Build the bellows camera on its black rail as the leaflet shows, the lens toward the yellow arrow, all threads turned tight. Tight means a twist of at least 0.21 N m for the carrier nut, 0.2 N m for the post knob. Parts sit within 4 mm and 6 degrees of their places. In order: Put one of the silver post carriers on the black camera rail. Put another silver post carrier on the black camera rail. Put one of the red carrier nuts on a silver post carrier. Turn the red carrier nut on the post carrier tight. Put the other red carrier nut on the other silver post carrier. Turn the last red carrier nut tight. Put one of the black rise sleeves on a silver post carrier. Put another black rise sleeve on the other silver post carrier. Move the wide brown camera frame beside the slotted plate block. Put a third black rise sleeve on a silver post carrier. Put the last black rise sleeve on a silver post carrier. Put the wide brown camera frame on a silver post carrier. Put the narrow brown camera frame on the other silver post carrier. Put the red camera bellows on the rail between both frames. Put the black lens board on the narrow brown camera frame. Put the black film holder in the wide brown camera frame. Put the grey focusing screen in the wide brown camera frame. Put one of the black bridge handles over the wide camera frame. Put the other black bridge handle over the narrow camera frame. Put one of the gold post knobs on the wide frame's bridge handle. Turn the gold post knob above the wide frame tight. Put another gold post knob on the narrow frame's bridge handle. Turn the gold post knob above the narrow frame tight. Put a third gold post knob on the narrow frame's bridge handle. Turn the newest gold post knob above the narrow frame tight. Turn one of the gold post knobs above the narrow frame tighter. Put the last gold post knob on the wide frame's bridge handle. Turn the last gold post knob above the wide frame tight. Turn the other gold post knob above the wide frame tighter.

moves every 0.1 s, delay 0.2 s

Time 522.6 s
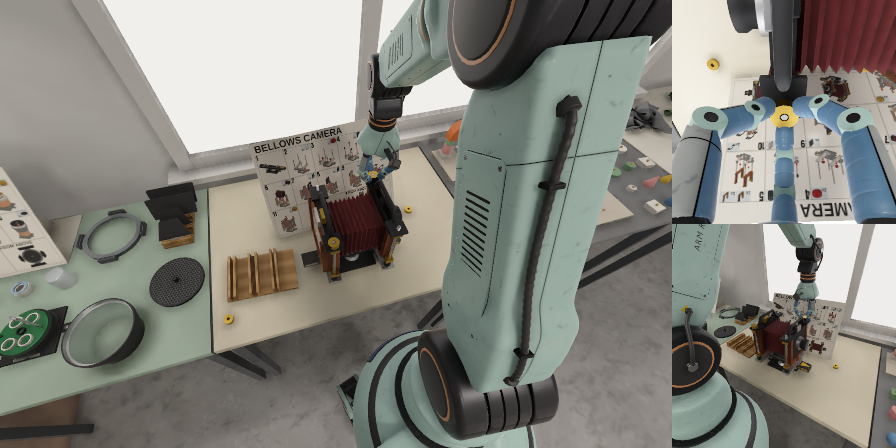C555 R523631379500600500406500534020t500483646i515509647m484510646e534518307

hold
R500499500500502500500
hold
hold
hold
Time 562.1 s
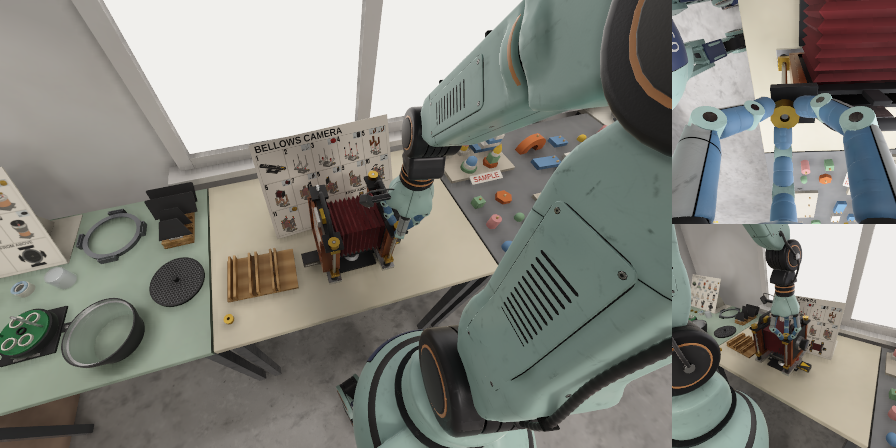C555 R535631339501600500530500596019t500482646i516509646m485507646e539507276

R500499500500449500500t500497500i503502500m498502500
R500500500500447500500
R500500500500447500500
R500500500500451500500t500499500m498502500
R500500500500470499500
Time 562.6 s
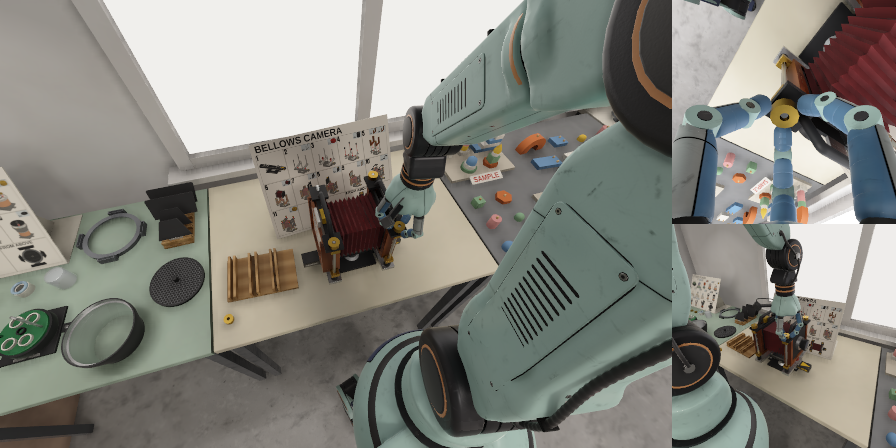C555 R535630339500600500453500588027t500478647i519511646m482509646e539507276

R500500500500490499500m498502500
R500500500500498500500
hold
hold
R500500500500497500500t500503500i498499500m501500500
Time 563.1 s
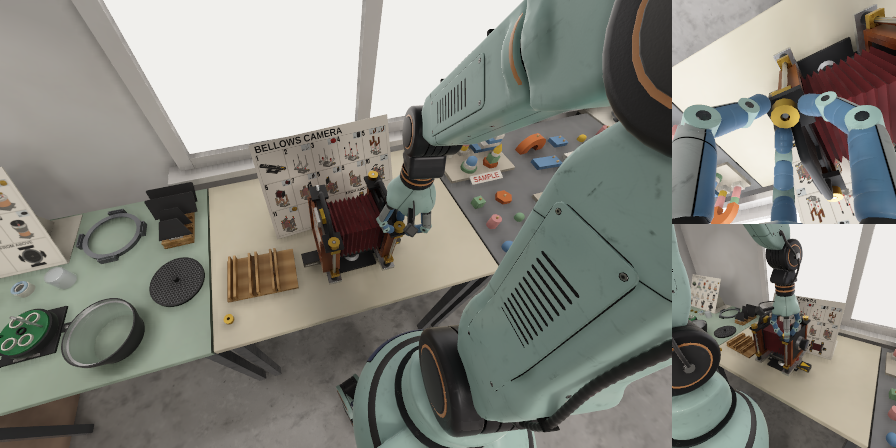C555 R535630339500600500423500564029t500478647i520512646m480511646e539507276

R500500500500495500500t500505500i496498500m504498500
R500500500500499500500t500505500i496498500
R500500500500506500500t500505500i500499500m504498500
R500500500500523500500t500501500i501500500m504498501
R500501500500541500500t500502499i497498499m501500500
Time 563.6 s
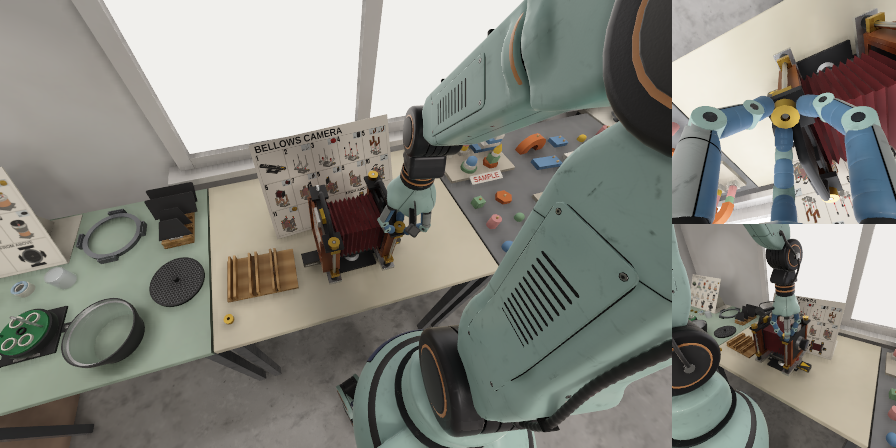C555 R535630339500600500423500564023t500482647i518511647m483510646e539507276

R499501500500549500500t500507496i491495496m506496496
R499500500500550501500t500512494i485492493m512493493
R500499500500550501500t500515493i483491491m515491491
R500499501500547500500m514492492
R499499501500529500500i484490491
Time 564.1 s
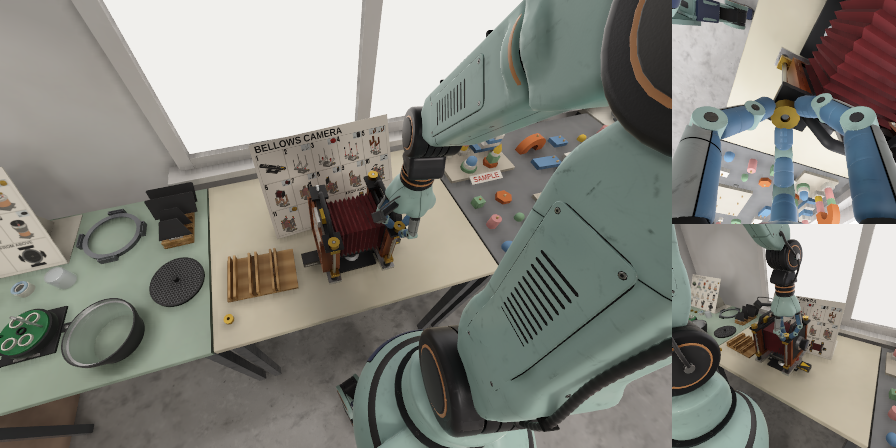C555 R535631339500600500500500600019t500483646i516510646m485508646e539507276

hold
R500499501i485490492
hold
R500499501500500500500t500512494i487491493m512494493
R500499501500503500500t500505498i495496498m505497498
R500499501501505500500t500499500i501500500m499500500
